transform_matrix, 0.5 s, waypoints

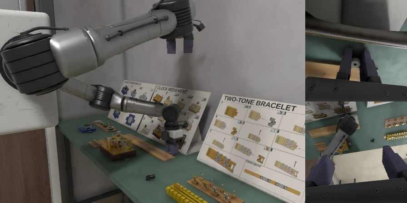R 607 22 452, 0 0 -100, 0 -100 0, 94. L 598 61 14, 0 0 -100, 1 -100 0, 18. Base. Camera -39 -776 424, 53 83 -17, 84 -54 -2
right matrix: 1.000 -0.001 0.000 0.607 -0.001 -1.000 0.000 0.022 0.000 0.000 -1.000 0.452; gripper: 0.094
left matrix: 1.000 0.007 0.000 0.598 0.007 -1.000 -0.002 0.061 0.000 0.002 -1.000 0.014; gripper: 0.018
base: 0.000 0.000 0.000

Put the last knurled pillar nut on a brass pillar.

left matrix: 1.000 0.006 0.000 0.599 0.006 -1.000 -0.002 0.061 0.000 0.002 -1.000 0.035; gripper: 0.000
